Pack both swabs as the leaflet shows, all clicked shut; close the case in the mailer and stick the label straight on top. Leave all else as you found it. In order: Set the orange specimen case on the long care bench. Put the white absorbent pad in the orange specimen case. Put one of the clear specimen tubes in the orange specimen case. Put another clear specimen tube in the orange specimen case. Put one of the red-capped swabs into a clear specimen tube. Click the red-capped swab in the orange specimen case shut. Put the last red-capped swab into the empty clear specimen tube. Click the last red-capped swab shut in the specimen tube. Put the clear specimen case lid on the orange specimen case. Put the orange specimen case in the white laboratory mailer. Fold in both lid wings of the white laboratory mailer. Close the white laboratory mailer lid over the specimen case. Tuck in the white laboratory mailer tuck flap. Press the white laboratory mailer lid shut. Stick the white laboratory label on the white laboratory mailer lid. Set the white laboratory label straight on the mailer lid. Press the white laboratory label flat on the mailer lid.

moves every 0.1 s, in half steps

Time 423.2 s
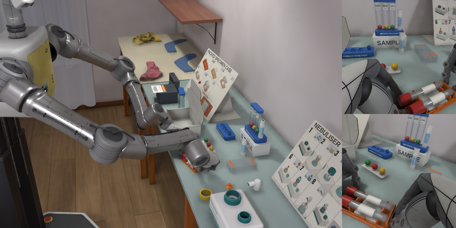C528 R533730559477591535584500555001t516538635i517563636m507547581r489544572e449655492 L519731590522582447407500463015t515471634i516427635m507453580r489457571e437664678

L500496510500498500500
L501496514500494500500
L501498519500490500500
L502498520500488500500
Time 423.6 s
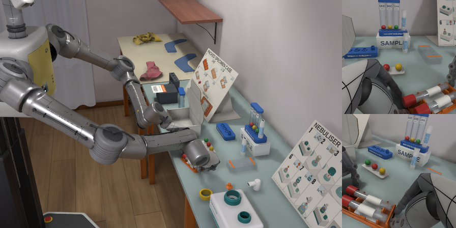C528 R533730560477591535584500555001t516538635i517563636m507547581r489544572e449655492 L519730593524582447409500459015t515471634i516427635m507453580r489457571e436665679

L506500518502486499500
L509500513502484499500
L511500505500488500500
L509498499500492500500
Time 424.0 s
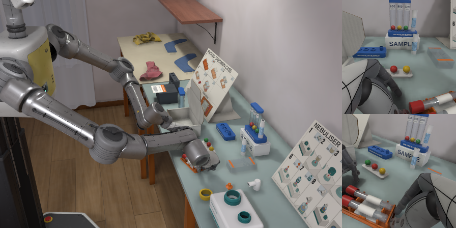C528 R533730559477591535584500555001t516538635i517563636m507547581r489544572e449655492 L521731596529582450413500450015t515471634i516427635m507453580r489457571e435666678

L506498495
L504498492e512496486
L503498490
L505496489
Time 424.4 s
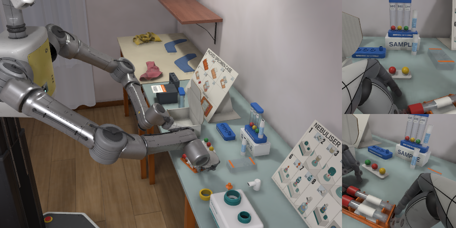C528 R533730559477591535584500555001t516538635i517563636m507547581r489544572e449655492 L523731595529582451414500449015t515471634i516427635m507453580r489457571e437666676

L505498489
L505498489
L503498488
L503496488
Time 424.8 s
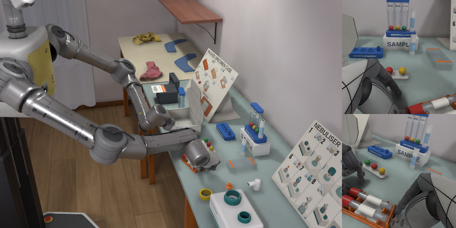C528 R533730559477591535584500555001t516538635i517563635m507547581r489544572e449655492 L524731593529582451414500449015t515472634i516427635m507453580r489457571e438666674

L505496486
L506496484
L506496481
L508496480
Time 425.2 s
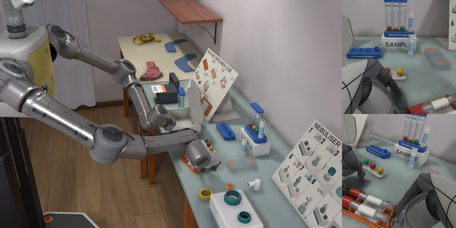C528 R534730558478591535584500554002t516538635i517564636m507547581r489544572e449654491 L525731591529582451414500449017t515473634i516427635m507453580r489457571e439666672

Ri500499500 L506496481
L505498479t501496500
L503498483
L501498487t501495499
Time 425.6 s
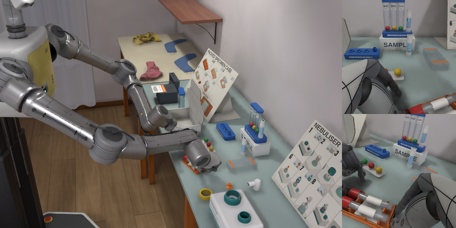C528 R535730557478591535584500554002t516538635i517564636m507547581r489544572e449654491 L526731590528583451413500450018t514474635i516427635m507453580r489457571e439666671

L498498494t501494499
L494496502
L488496511e496500508
L484494519t501495499e493496515
